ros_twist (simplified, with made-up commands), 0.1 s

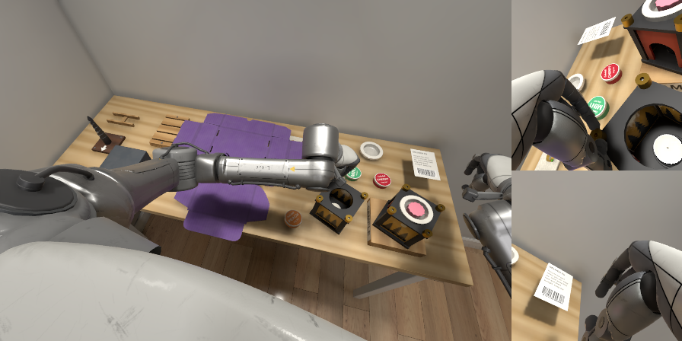R 625 -336 993, 31 -5 -95, 95 0 31, 14, tips 16 29 122, 18 72 124, 7 47 80, -11 43 71. L 564 -40 906, 1 2 -100, -79 61 1, 4, tips 17 -36 122, 18 -66 124, 7 -47 74, -11 -43 65. Base. Head 24 56. Camera 119 27 1512, 51 23 -83, 40 -92 0

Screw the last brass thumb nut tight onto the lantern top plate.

right_twist: {linear: {x: 0.000, y: 0.000, z: 0.000}, angular: {x: 0.00, y: 0.00, z: 0.00}}
right_gripper: {position: 0.014}
right_thumb: {thumb_x: 0.000, thumb_y: 0.000, thumb_z: 0.000}
right_index: {index_x: 0.000, index_y: 0.000, index_z: 0.000}
right_middle: {middle_x: 0.000, middle_y: 0.000, middle_z: 0.000}
right_ring: {ring_x: 0.000, ring_y: 0.000, ring_z: 0.000}
left_twist: {linear: {x: 0.009, y: 0.006, z: 0.001}, angular: {x: 0.04, y: 0.01, z: -1.82}}
left_gripper: {position: 0.000}
left_thumb: {thumb_x: 0.000, thumb_y: -0.010, thumb_z: -0.009}
left_index: {index_x: 0.000, index_y: 0.009, index_z: -0.010}
left_middle: {middle_x: 0.000, middle_y: 0.000, middle_z: -0.010}
left_ring: {ring_x: 0.000, ring_y: 0.000, ring_z: 0.000}
cmd_vel: {linear: {x: 0.000, y: 0.000}, angular: {z: 0.00}}
head: {pan: 0.00, tilt: 0.00}
